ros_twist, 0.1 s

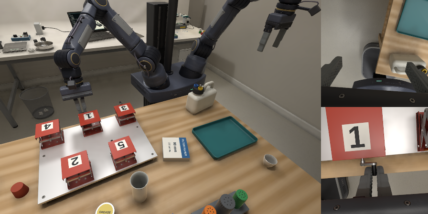R 184 -606 71, 27 -3 -96, -12 -99 0, 8. L 488 116 349, 0 0 -100, 0 -100 0, 110. Base. Camera 811 -661 556, -63 47 -62, 56 83 6

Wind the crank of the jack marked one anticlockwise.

right_twist: {linear: {x: 0.009, y: 0.087, z: 0.013}, angular: {x: 0.00, y: 0.00, z: 0.00}}
right_gripper: {position: 0.007}
left_twist: {linear: {x: 0.000, y: 0.000, z: 0.000}, angular: {x: 0.00, y: 0.00, z: 0.00}}
left_gripper: {position: 0.110}
cmd_vel: {linear: {x: 0.000, y: 0.000}, angular: {z: 0.00}}
